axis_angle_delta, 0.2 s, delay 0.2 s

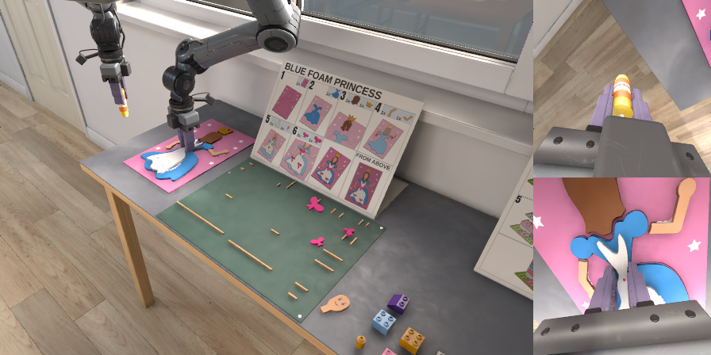R 238 -12 737, 0 0 -100, -47 -89 0, 19. L 285 243 829, 0 1 -100, -94 -34 0, 26. Base. Camera -641 -607 1391, 75 28 -60, 36 -93 0

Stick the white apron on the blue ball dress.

right position: 0.0 0.0 -0.2; rotation: 0.62 -0.49 -0.61 0.1; gripper: 3.6
left position: 0.0 0.0 0.0; gripper: 1.5
